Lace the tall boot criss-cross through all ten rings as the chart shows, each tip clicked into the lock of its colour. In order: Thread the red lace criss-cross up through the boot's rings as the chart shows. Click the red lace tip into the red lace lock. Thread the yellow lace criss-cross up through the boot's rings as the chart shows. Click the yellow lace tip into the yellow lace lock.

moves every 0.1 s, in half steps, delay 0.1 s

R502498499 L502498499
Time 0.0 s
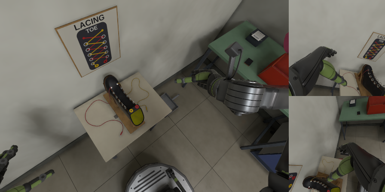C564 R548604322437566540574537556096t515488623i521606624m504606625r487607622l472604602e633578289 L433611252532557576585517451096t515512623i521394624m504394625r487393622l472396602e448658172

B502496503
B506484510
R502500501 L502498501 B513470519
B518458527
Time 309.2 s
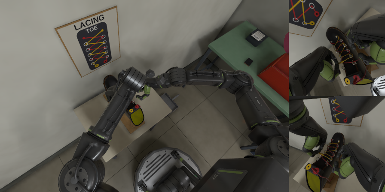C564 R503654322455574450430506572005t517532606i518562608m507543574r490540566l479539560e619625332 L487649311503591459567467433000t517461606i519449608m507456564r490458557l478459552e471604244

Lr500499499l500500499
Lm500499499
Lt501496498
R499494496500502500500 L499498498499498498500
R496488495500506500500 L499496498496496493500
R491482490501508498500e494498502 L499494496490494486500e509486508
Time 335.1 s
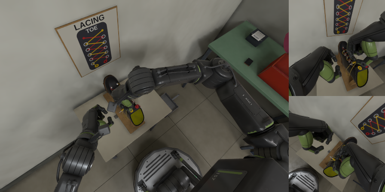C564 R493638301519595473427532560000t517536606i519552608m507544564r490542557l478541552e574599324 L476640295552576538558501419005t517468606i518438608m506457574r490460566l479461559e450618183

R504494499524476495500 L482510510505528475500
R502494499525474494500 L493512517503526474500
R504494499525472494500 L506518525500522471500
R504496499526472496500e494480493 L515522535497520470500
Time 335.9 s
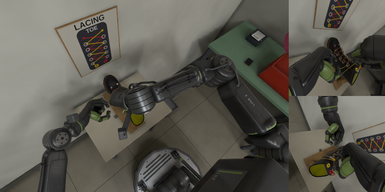C564 R494636303528594519409519537000t517536606i519552608m507544564r490542557l478541552e571592321 L477647304586549518529484406005t517468606i518438608m506457574r490460566l479461559e453629196

R506496498526474496500 L506500505
R506496498526474496500 L502498501
R506496500526474496500 L502498501500500500500
R506498498528474496500
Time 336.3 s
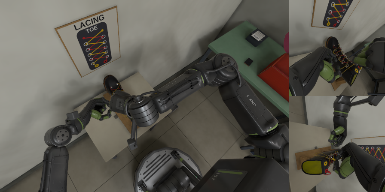C564 R494636303525587542404517522000t517536606i519552608m507544564r490542557l478541552e571589320 L478647305587547516527483405005t517468606i518438608m506457574r490460566l479461559e453630199

R508500498529476500500
R509500495530478503500e503482497
R511500495531482505500
R511502495531482507500
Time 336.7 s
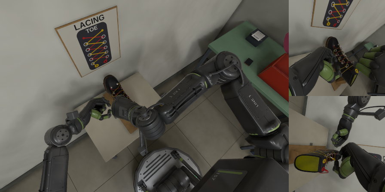C564 R495636304515575564401513508000t517536606i519552608m507544564r490542557l478541552e571586320 L478647305587547516527483405005t517468606i518438608m506457574r490460566l479461559e453630199

R511504495532482509500
R511504497532484509500
R511504497532484509500
R511502495532482509500
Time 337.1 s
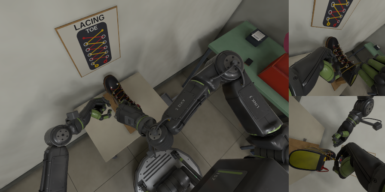C564 R497636303501558581400506497000t517536606i519552608m507544564r490542557l478541552e571584319 L478647305587547516527483405005t517468606i518438608m506457574r490460566l479461559e453630199

R511504495532482509500
R511504497534482509500
R510504497532484509500e488494489
R510504497530484508500
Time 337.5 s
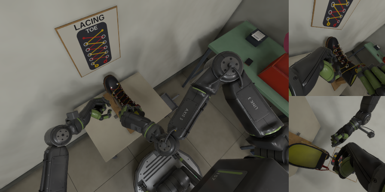C564 R498636303486536592401501484000t517536606i519552608m507544564r490542557l478541552e570584318 L478647305587547516527483405005t517468606i518438608m506457574r490460566l479461559e453630199

R508504500525486507500
R508502500518490505500e499512504
R506500498511494503500e499514504
hold
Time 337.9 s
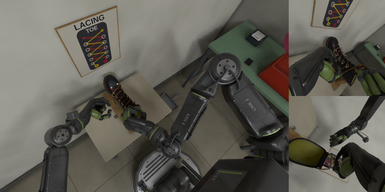C564 R499637303476520595403500475000t517536606i519552608m507544564r490542557l478541552e568584317 L478647305587547516527483405005t517468606i518438608m506457574r490460566l479461559e453630199

hold
R502500499503500497500 L501504498501498496500
R502500499507500496500 L501514498503498491500
R502500499508500493500 L501530498506496484500
